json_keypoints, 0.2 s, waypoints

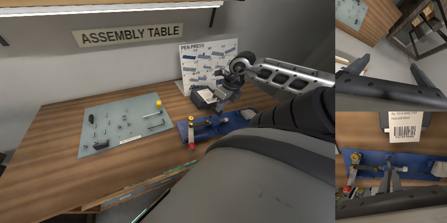R 230 -458 965, 0 -1 -100, -12 -99 0, 8. L 380 342 1440, 44 16 -88, -19 98 8, 110. Base. Head -39 48. Camera 102 -49 1336, 52 -42 -74, -62 -78 0
{"right": {"points": [229.6, -456.9, 1084.8, 231.6, -443.8, 964.7, 228.2, -471.3, 964.8]}, "left": {"points": [326.7, 323.6, 1546.0, 367.5, 406.1, 1445.3, 392.3, 278.9, 1435.0]}, "base": [0.0, 0.0, 0.000], "head": [-0.674, 0.836]}

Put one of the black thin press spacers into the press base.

{"right": {"points": [203.5, -502.5, 1084.8, 205.9, -493.4, 964.7, 201.5, -513.0, 964.8]}, "left": {"points": [326.8, 323.5, 1546.0, 367.6, 406.1, 1445.3, 392.4, 278.9, 1435.0]}, "head": [-0.672, 0.837]}
